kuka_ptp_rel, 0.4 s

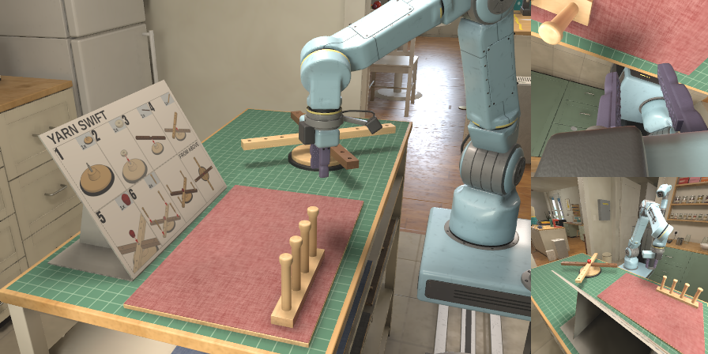R joints -68 16 -27 101 -14 76 -18, 371 324 166, 0 -1 -100, 58 -82 1, 35. Torso joints 454. Base. Camera 152 1213 551, 32 -86 -40, -94 -34 -2

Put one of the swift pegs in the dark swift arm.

PTP_REL {A1 0.67, A2 5.73, A3 7.63, A4 -6.73, A5 -0.49, A6 0.73, A7 -28.09}
